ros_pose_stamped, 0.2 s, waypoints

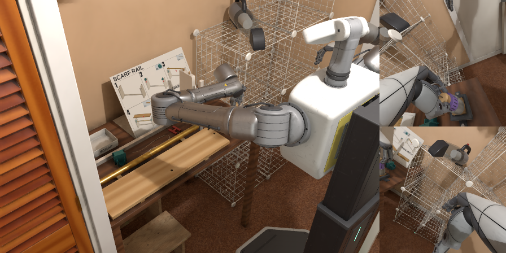R 355 -511 240, 0 0 -100, 100 0 0, 104, tips 9 -10 133, 25 112 135, 7 113 135, -11 113 131. L 533 -94 121, -1 1 -100, -37 93 1, 20, tips 16 -32 134, 25 -68 135, 6 -68 135, -11 -63 131. Base. Camera -406 933 1107, 61 -49 -63, -63 -77 -1
right_pose: {position: {x: 0.3554, y: -0.5115, z: 0.2400}, orientation: {x: -0.707, y: -0.707, z: 0.000, w: 0.002}}
right_gripper: {position: 0.1037}
right_thumb: {thumb_x: 0.0088, thumb_y: -0.0100, thumb_z: 0.1331}
right_index: {index_x: 0.0249, index_y: 0.1123, index_z: 0.1349}
right_middle: {middle_x: 0.0065, middle_y: 0.1127, middle_z: 0.1353}
right_ring: {ring_x: -0.0114, ring_y: 0.1131, ring_z: 0.1313}
left_pose: {position: {x: 0.5331, y: -0.0942, z: 0.1206}, orientation: {x: 0.189, y: -0.982, z: -0.007, w: 0.003}}
left_gripper: {position: 0.0199}
left_thumb: {thumb_x: 0.0156, thumb_y: -0.0322, thumb_z: 0.1339}
left_index: {index_x: 0.0248, index_y: -0.0681, index_z: 0.1353}
left_middle: {middle_x: 0.0060, middle_y: -0.0683, middle_z: 0.1353}
left_ring: {ring_x: -0.0111, ring_y: -0.0633, ring_z: 0.1314}
base: {forward: 0.0000, left: 0.0000, turn_left: 0.000}

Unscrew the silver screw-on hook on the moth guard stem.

right_pose: {position: {x: 0.3554, y: -0.5116, z: 0.2400}, orientation: {x: -0.707, y: -0.707, z: 0.000, w: 0.001}}
left_pose: {position: {x: 0.5320, y: -0.0949, z: 0.1197}, orientation: {x: 0.421, y: -0.907, z: -0.003, w: 0.000}}
left_gripper: {position: 0.0048}
left_thumb: {thumb_x: 0.0156, thumb_y: -0.0423, thumb_z: 0.1307}
left_index: {index_x: 0.0237, index_y: -0.0615, index_z: 0.1334}
left_middle: {middle_x: 0.0062, middle_y: -0.0641, middle_z: 0.1342}
base: {forward: -0.0001, left: -0.0001, turn_left: 0.000}
